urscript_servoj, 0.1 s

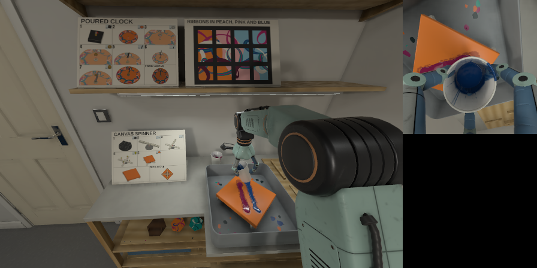R joints 17 15 85 -2 70 53, 469 -159 164, -4 -8 -100, 37 -93 6, 59, tips 0 -37 146, 34 19 146, -33 19 146. Torso joints 154. Base. Camera 69 181 613, 84 -28 -47, -32 -95 0
servoj([0.2905, 0.2606, 1.4803, -0.0373, 1.2244, 0.9181])
rq_move(149)
set_thumb([0.000, -0.037, 0.146])
set_index([0.034, 0.019, 0.146])
set_middle([-0.033, 0.019, 0.146])
set_torso([0.154])
set_base([0.000, 0.000, 0.0000])

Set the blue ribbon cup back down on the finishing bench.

servoj([0.2638, 0.2164, 1.5258, 0.1040, 1.1715, 0.9564])
rq_move(175)
set_thumb([0.000, -0.029, 0.145])
set_index([0.024, 0.014, 0.144])
set_middle([-0.022, 0.013, 0.143])
